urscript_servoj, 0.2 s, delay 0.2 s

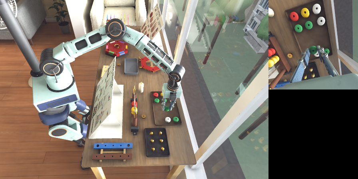R joints 7 63 -40 70 41 61 -120, 573 -299 81, 0 0 -100, 93 -37 0, 33. Torso joints 375. Base. Camera 140 -758 921, 27 60 -75, 92 -39 2
servoj([0.1241, 1.1004, -0.7024, 1.2270, 0.7145, 1.0593, -2.0886])
rq_move(194)
set_torso([0.375])
set_base([0.000, 0.000, 0.0000])

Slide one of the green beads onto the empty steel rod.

servoj([0.0467, 0.8733, -0.7786, 1.4862, 0.6555, 1.0619, -2.1696])
rq_move(219)
